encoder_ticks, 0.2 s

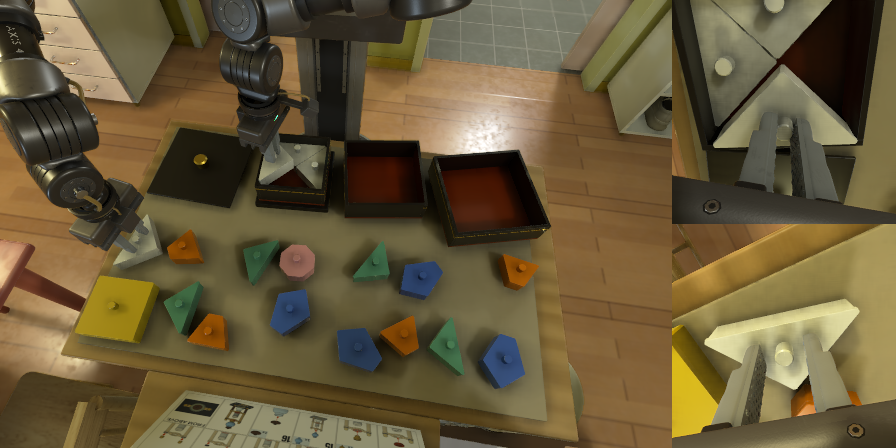R joints 108 28 -128 78 -65 21 64, 614 -316 53, 0 0 -100, -97 25 0, 30. L joints 112 -11 -105 95 -69 20 92, 427 -75 104, 0 0 -100, 96 -27 0, 12. Torso joints 641. Base. Camera 884 85 696, -46 -3 -89, -8 100 1
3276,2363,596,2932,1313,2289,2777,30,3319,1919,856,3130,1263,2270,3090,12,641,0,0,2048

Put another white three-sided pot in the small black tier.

3277,2364,596,2933,1313,2289,2777,30,3304,1915,847,3131,1268,2254,3093,9,641,0,0,2048
